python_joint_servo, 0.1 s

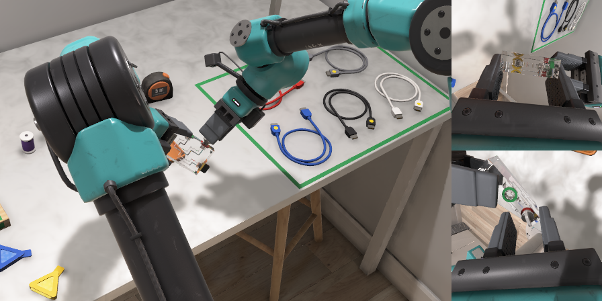R joints -16 52 83 27 44 -41, 670 26 161, -2 63 -78, 61 -61 -51, 34. L joints -2 45 91 48 38 -22, 673 108 149, 23 -73 -64, 17 -62 77, 60. Camera -127 389 990, 63 -31 -71, -36 -93 9
right.servo_j([-0.286, 0.901, 1.445, 0.471, 0.776, -0.708])
right.gripper.move(0.034)
left.servo_j([-0.028, 0.792, 1.590, 0.838, 0.664, -0.389])
left.gripper.move(0.060)

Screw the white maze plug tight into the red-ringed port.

right.servo_j([-0.280, 0.937, 1.373, 0.454, 0.912, -0.771])
left.servo_j([-0.028, 0.791, 1.590, 0.839, 0.666, -0.390])
left.gripper.move(0.050)
